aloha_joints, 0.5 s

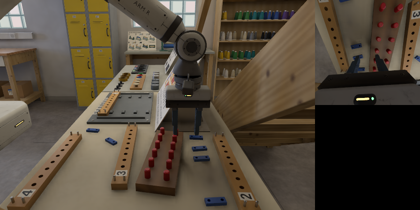R joints -1 48 79 0 53 92, 703 14 80, 0 0 -100, -100 3 0, 47. Torso joints 536. Camera 636 -512 348, -2 94 -35, 100 2 -1
[-0.019, 0.841, 1.373, 0.005, 0.924, 1.613, 0.42, 0.536]

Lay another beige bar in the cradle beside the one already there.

[0.058, 1.155, 0.764, 0.003, 1.214, 1.538, 0.42, 0.536]
